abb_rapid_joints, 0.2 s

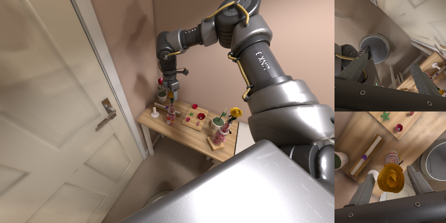R joints 117 22 -131 88 -68 21 61, 586 -284 284, 1 -14 -99, -100 -1 -1, 65. L joints 11 147 56 128 -74 75 52, 232 268 631, 10 4 -99, 90 -44 7, 87. Torso joints 782. Base. Head -25 48. Camera 122 -33 716, 61 -28 -74, -42 -91 0
T_ROB_R: MoveAbsJ [116.6,21.9,-130.9,88.3,-67.9,21.3,60.7], vmax, fine, tool0;
T_ROB_R: g_MoveTo 65.2;
T_ROB_L: MoveAbsJ [11.2,146.6,55.6,127.8,-73.8,74.9,52.3], vmax, fine, tool0;
T_ROB_L: g_MoveTo 86.8;
Set_torso [782.1];
Set_base [0.0,0.0,0.0];
Set_head [-25.0,48.0];

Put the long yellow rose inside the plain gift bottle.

T_ROB_R: g_MoveTo 72.5;
